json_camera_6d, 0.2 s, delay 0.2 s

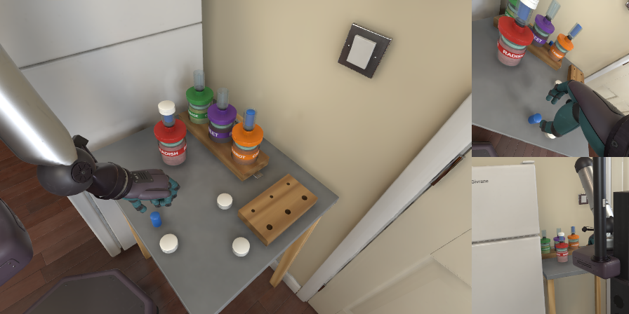R -189 104 612, -7 67 74, 81 -40 43, 44, tips 15 17 125, 24 76 125, 6 76 125, -10 40 66, -22 39 60. Camera 630, 7 -67 -74
{"arm": {"position": [-0.189, 0.104, 0.612], "rotation": [-0.586, -0.630, 0.509, 0.807, -0.400, 0.434], "gripper": 0.044, "thumb": [0.015, 0.017, 0.125], "index": [0.024, 0.076, 0.125], "middle": [0.006, 0.076, 0.125], "ring": [-0.010, 0.040, 0.066], "little": [-0.022, 0.039, 0.060]}}

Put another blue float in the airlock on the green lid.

{"arm": {"position": [-0.196, 0.128, 0.628], "rotation": [-0.603, -0.617, 0.506, 0.795, -0.414, 0.444], "gripper": 0.044, "thumb": [0.015, 0.017, 0.125], "index": [0.024, 0.076, 0.125], "middle": [0.006, 0.076, 0.125], "ring": [-0.010, 0.040, 0.066], "little": [-0.021, 0.039, 0.060]}}
